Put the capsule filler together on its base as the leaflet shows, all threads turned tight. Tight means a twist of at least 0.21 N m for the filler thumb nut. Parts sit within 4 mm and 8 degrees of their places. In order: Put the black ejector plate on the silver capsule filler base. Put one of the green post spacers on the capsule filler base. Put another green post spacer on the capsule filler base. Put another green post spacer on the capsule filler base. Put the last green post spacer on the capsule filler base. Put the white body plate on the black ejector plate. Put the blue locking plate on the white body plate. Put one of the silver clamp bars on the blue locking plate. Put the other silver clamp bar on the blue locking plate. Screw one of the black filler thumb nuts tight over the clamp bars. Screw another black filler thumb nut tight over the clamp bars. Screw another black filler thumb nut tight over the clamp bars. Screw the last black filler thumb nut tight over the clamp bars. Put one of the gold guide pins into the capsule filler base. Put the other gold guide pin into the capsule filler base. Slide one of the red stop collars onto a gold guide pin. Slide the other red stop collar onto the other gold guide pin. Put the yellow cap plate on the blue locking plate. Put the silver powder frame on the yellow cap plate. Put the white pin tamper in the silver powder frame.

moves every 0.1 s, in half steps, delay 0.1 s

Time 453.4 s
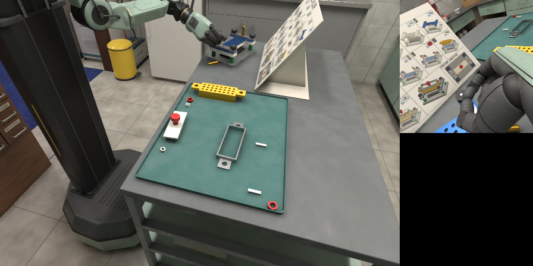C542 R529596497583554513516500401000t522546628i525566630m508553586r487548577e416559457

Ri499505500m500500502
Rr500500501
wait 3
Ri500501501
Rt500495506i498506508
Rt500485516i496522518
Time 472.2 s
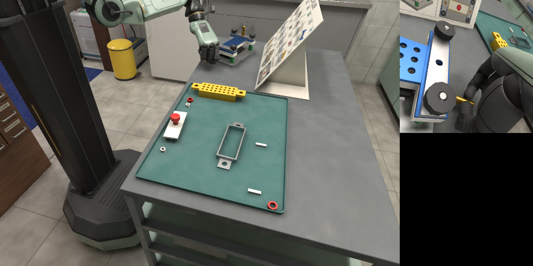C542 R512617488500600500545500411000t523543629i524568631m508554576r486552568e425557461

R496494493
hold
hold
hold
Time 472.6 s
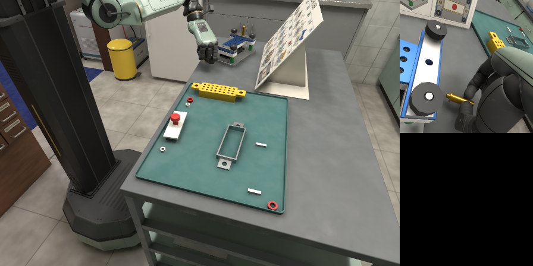C542 R510616486500600500545500411000t523543629i524568631m508554576r486552568e424558460

R500490500
R500480500500498502500
R502472500499494504500
R504470501497490503500
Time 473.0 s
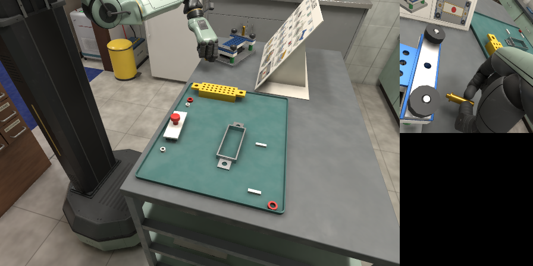C542 R510613486499600500547500411000t523543629i524568631m508554576r486552568e424558460

R507472504497486505500
R507478506496482509500
R509478506493478511500
R511474507491476512500
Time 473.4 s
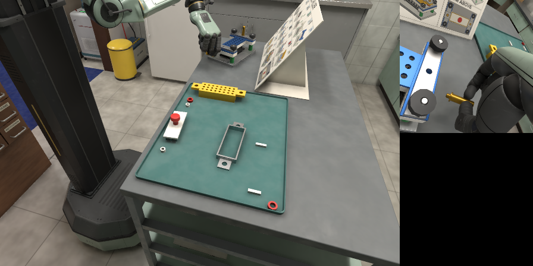C542 R511608487494600496557500418000t523543629i524568631m508554576r486552568e425558460

R513470507491472512500
R513470507489470512500
R512470509489468512500
R510470511487468511500
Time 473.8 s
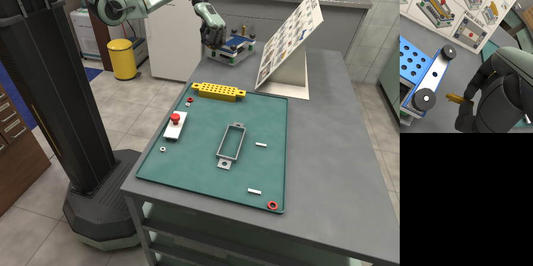C542 R514601488487598486573500432000t523543629i524568631m508554576r486552568e428557462

R510474511487470511500
R510478509487470511500
R510480509486468509500
R510482509486468507500
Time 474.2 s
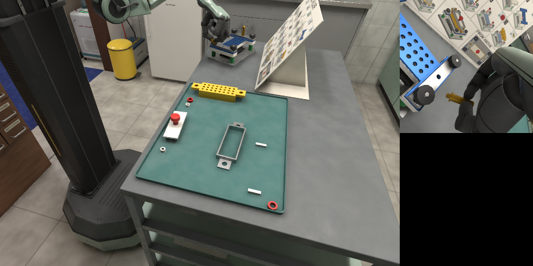C542 R516596490483595473587501451000t523543629i524568631m508554576r486552568e430556465

R510486511486468507500
R508488510484468506500
R508490510483470504500
R508492508485470504500
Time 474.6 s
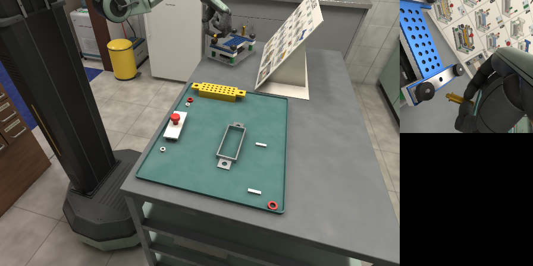C542 R518592491487590458596502474000t523543629i524568631m508554576r486552568e430555466

R508494508485468504500
R506496508483468502500
R506496510484468500500
R506496510484468500500
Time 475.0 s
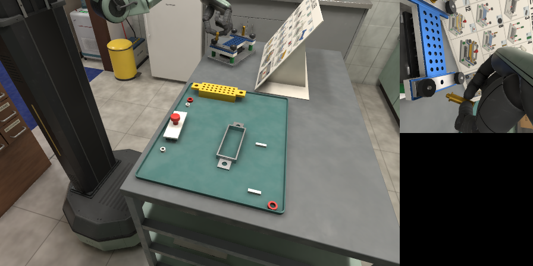C542 R521591492496583444600503497000t523543629i524568631m508554576r486552568e429556466

R506496508484470498500
R506498508484470498500
R506500508482468498500
R506500508483468496500
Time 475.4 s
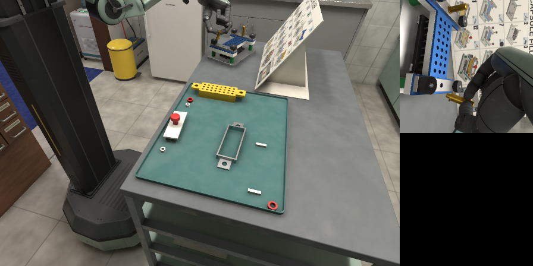C542 R523590494511575435598503521000t523543629i524568631m508554576r486552568e426557464

R505500505485468494500
R503500505485468494500
R505500505485468492500
R505502505485468492500
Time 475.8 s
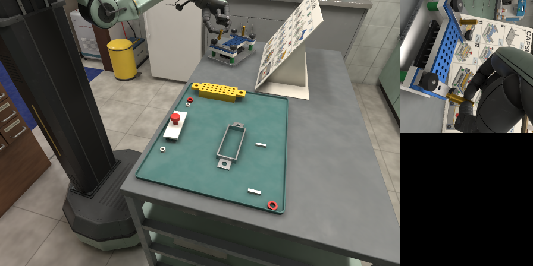C542 R525589495531566431590504543000t523543629i524568631m508554576r486552568e421558460

R505502505485468492500
R505500505486470490500
R505502503486470488500
R506502501488470489500
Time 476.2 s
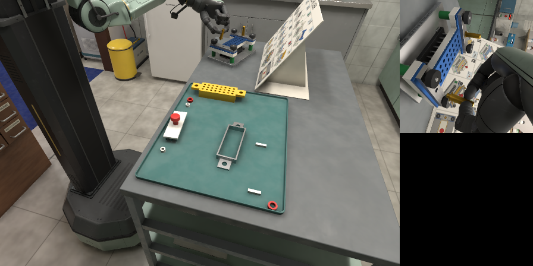C542 R527589497551555434578504563000t523543629i524568631m508554576r486552568e415560455

R504504501490474491500
R502506500492478492500
R504512501496484493500t499505497
R502518500497490495500
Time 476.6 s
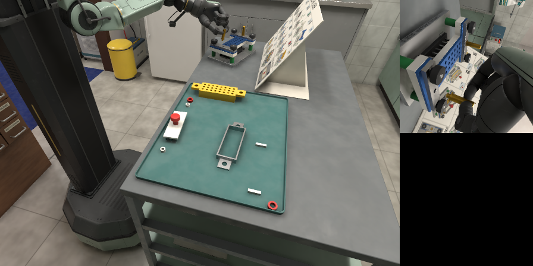C542 R528590497566546441565505576000t523543629i524568631m508554576r486552568e410560450

R500514502
R500506500
hold
hold
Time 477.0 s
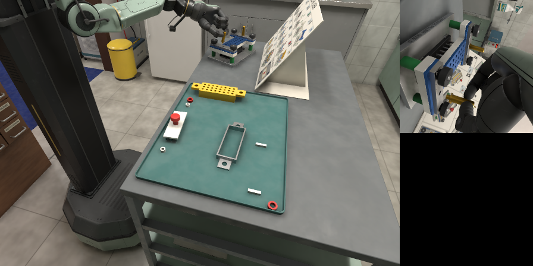C542 R529592498568545442563504578000t522543629i524568631m508554576r486552568e408560448

R500502500500500498500
R498504500501500494500
R498506500502500490500
R500506500503500488500
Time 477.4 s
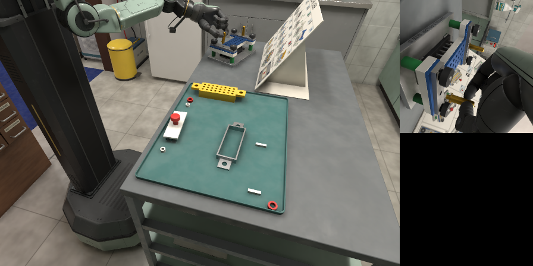C542 R529593498569543443563502578000t522543629i524568631m508554576r486552568e408560448

R500508500503500488500
R498508500503500488500
R498508500502500490500
R500504500501498494500
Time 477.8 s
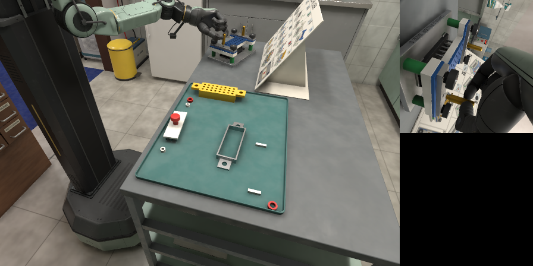C542 R529594498573538443563495577000t522543629i524568631m508554576r486552568e407560447

R500502500
hold
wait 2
R502500499
R502502499
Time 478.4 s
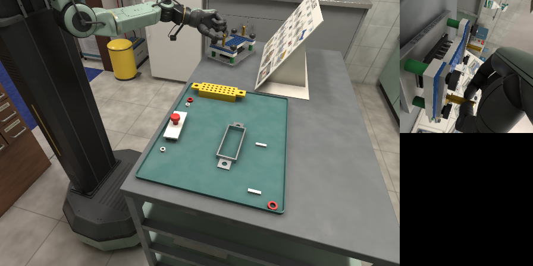C542 R529595498574537444562494578000t522543629i524568631m508554576r486552568e406561447

hold
R500504500500500498500
R500504500
R500504500
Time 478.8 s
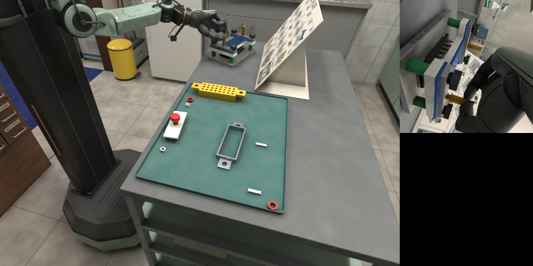C542 R529595498574537444562493578000t522543629i524568631m508554576r486552568e406560447

R500504500
R500506500
Rt501505498
R500504500
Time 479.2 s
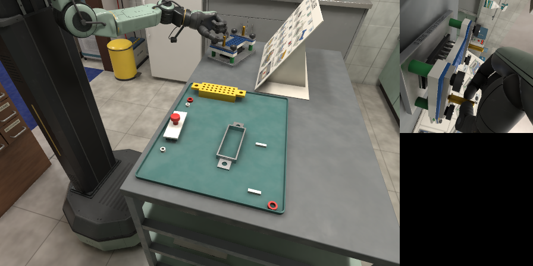C542 R529596498574537444562493578000t522543629i524568631m508554576r486552568e407560447

hold
hold
hold
Rt500503499i500497498
Rt500501500i500499500
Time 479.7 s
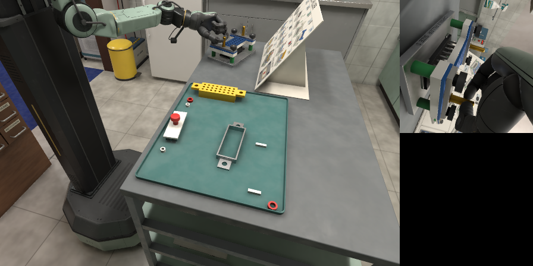C542 R529597498574537444562493578000t522543629i524568631m508554576r486552568e407560447

Rt500499500i500501500
hold
Rt500498500i500502500
Rt500498500i500502500
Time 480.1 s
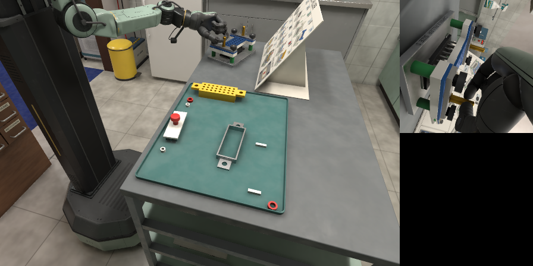C542 R529597498574537444562493578000t522542629i524569631m508554576r486552568e407560447

Rt500495500i499505500m500500501r500500501
Rt500492501i499509500m500499506r500498505
Rt500493500i499509500m500498509r500499506
Rm500498509r500499506
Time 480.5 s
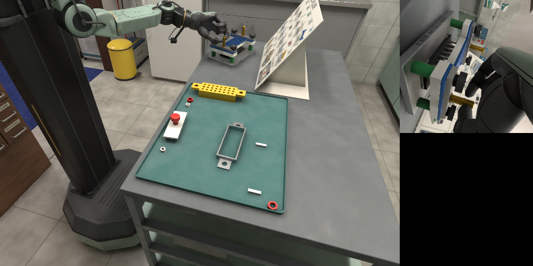C542 R529597498574537444562493578009t522536629i524576631m508553579r487551570e407560447

Rm500500507r500499506
Rm500501505r500498505
R500498500r500498505
hold
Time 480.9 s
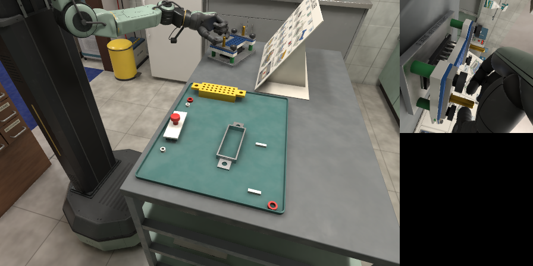C542 R529597498574537444562493578014t522533629i523580631m508552588r487549578e407560447

Rm500500501
hold
R500498500
hold
R500490500
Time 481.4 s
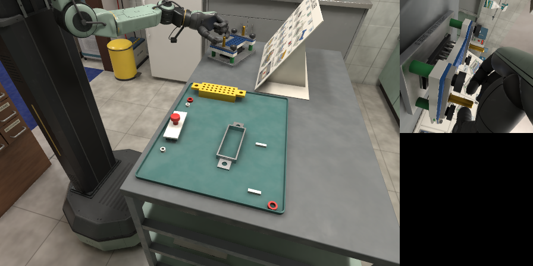C542 R529596498574537444562493578014t522533629i523580631m508552589r487548580e407560447

R498478500
R499466498500502502500
R498456493501506502500
R497460489503510505500
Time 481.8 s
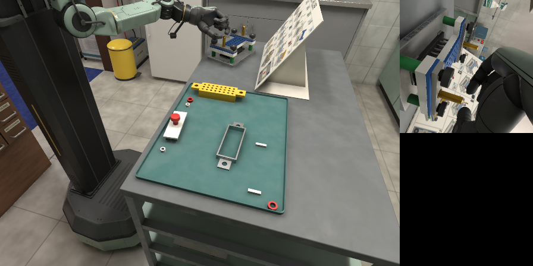C542 R529591497573537443563493577014t522533629i523580631m508552589r487548580e406561446

R494474482504516507500
R490484475508524508500
R487488468512528511500
R486492464514532512500
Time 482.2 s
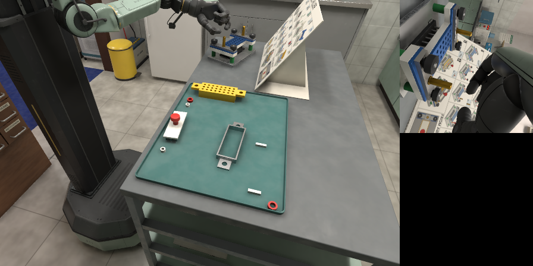C542 R526586492563545436574493567014t522533629i523580631m508552589r487548580e407560447

R487494462514534512500
R487494462514534512500
R487494460514534510500
R487496460516534510500
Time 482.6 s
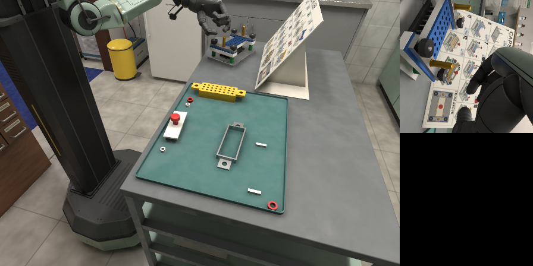C542 R523585483542557429588494547014t522533629i523580631m508552589r487548580e410560450

R485498459517534508500
R485496459517534506500
R486496457517534506500
R486498457517534506500
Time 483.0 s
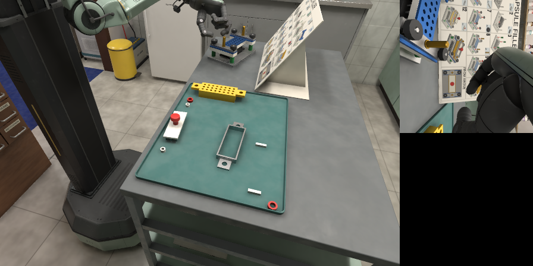C542 R518585474520568430597495522014t522533629i523580631m508552589r487548580e412560451

R486500457517532504500
R486500457518532502500
R484502457518534500500
R484502455518534500500
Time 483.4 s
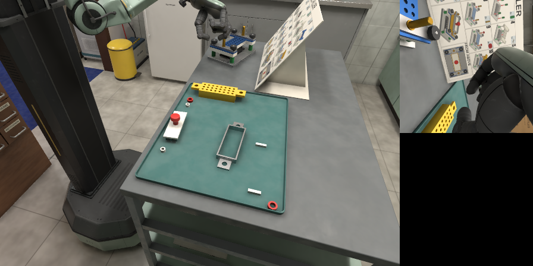C542 R514585465501578438600496497014t522533629i523580631m508552589r487548580e414560452

R484504457516532500500
R484502457517532498500
R484504457517532496500
R484506455515532496500
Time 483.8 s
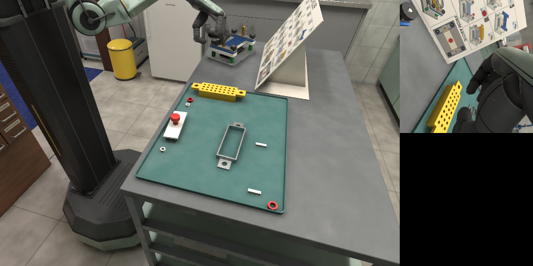C542 R510586456488586451596497472014t522533629i523580631m508552589r487548580e414560450

R482506455516534494500
R482506456516534494500
R482508456516532494500
R482508455514532491500
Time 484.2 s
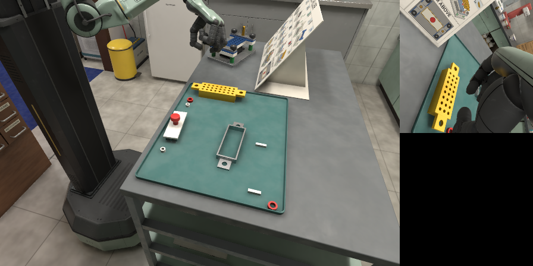C542 R506588447482593467586498448014t522533629i523580631m508552589r487548580e412560449

R480510456515532489500
R480510456513532489500
R480510456513532489500
R480512456512532486500
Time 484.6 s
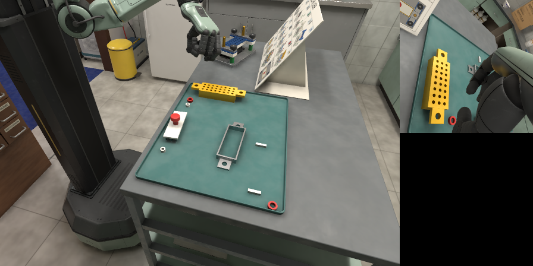C542 R501591438483597482570499429014t522533629i523580631m508552589r487548580e408560447

R480512456510532486500
R477512457510532486500
R477512459510532486500
R480514462508528485500
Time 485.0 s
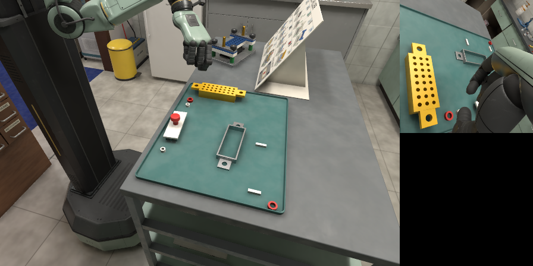C542 R497594429491599495550500414014t522533629i523580631m508552589r487548580e402560445

R485512468505524487500
R487516476504518491500
R492522484501512494500
R494520490500508498500
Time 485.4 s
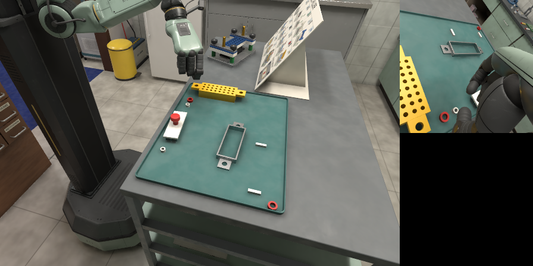C542 R494597423499600500535500406014t522533629i523580631m508552589r487548580e397560445

hold
R500502500
hold
hold
R500518500
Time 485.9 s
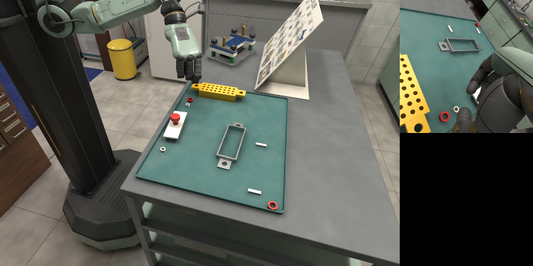C542 R494599422500600500533500406014t522533629i523580631m508552589r487548580e396560445

R500538500
R500556500499500498500
R500566500499500498500
R500564500
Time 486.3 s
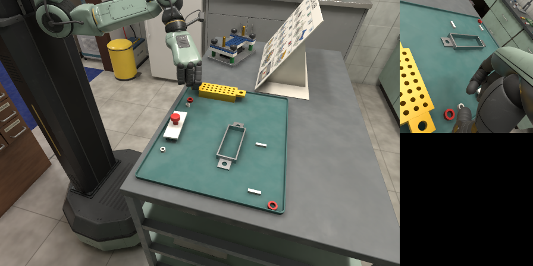C542 R494607422500600500533500406014t522533629i523580631m508552589r487548580e394560445

R500554500
R500542500
R500528502
R500512502
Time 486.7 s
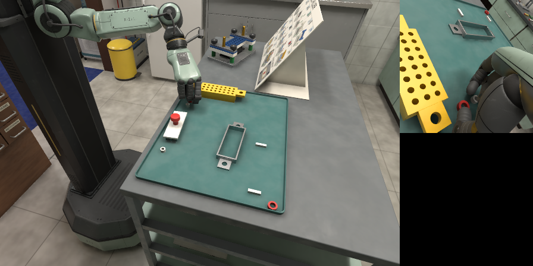C542 R494619422500600500533500406014t522533629i523580631m508552589r487548580e394560445

hold
hold
Rt500504500i500496500
Rt500505500i500494500
hold
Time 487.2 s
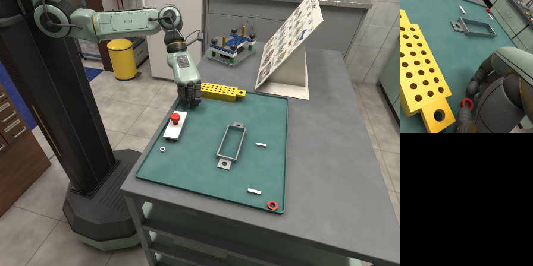C542 R494620422500600500533499406013t522534629i523579631m508552589r487548580e393560445

Ri501494500
Ri501494500
Rt501501500i501494500
Rt500498499i500499499
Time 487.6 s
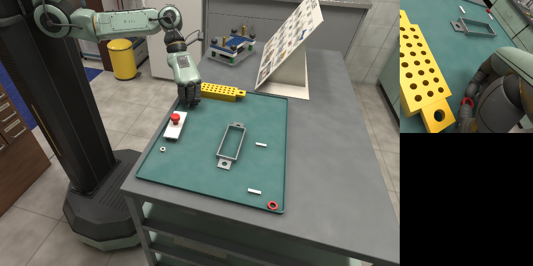C542 R494620422501600500533499406005t522538629i524572631m508552589r487548580e393560445

Rt501501498i501498497m500500499r500500499
R500502500t500502498i500498497m500500496r500500497
Rt500503499i500496499r500500496
Rt500503499i500495499m500500496
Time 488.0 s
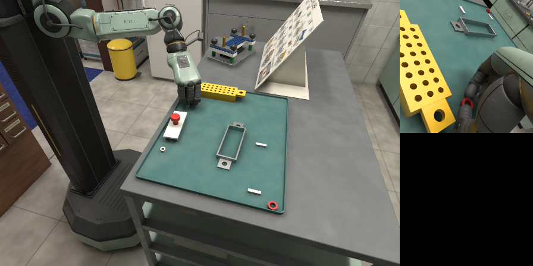C542 R494620422500600500533500406005t522537628i525571630m508552588r487548579e393560445

Rt500504499i501494498m500500496r500500496
R500494500t500506498i501493497m500500496
R500482500m500500496r500500497
R503466505t501508497i501492497m500500496r500501497
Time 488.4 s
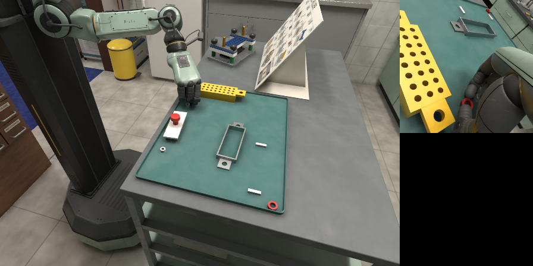C542 R494620422501600500533500406005t522537629i524570631m508553583r487548574e393560445

R507452512500496500500
R516446529500488500500m500500497r500501497
R529450550500480502500m500501497r500501497
R539454569500476502500
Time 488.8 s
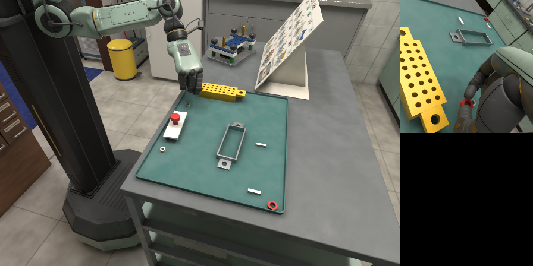C542 R495610425501600500537499407005t522537629i524570631m508553579r487549571e394560445

R546458581500470500500
R549460586502468500500m500501499r500502499
R549462588502468500500
R549462588502466500500
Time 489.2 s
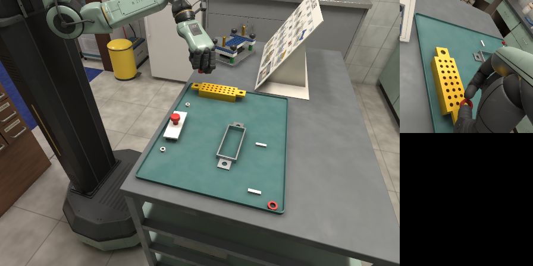C542 R505601442500600499556499417006t522537629i524570631m508554576r487551568e402560445

R549464588502466500500
R551466588502466499500
R551468588502466499500
R551470588502466500500
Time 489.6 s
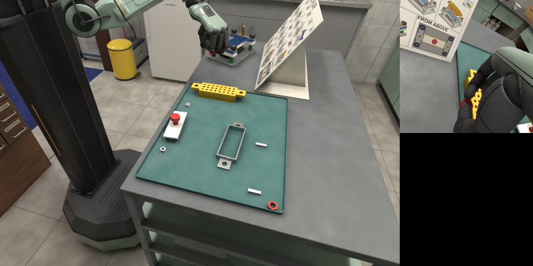C542 R516593461501600499575499434006t522537629i524570631m508554576r487552568e413560449

R550472590502466500500
R550474590500466498500
R552476591502466499500
R552480593502466500500
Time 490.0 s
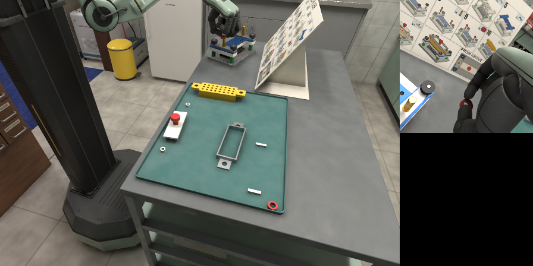C542 R527587481501600499589499455006t522537629i524570631m508554576r487552568e424558455

R552484593502466500500
R552488593502466499500
R552492593502464499500
R552496593502464499500
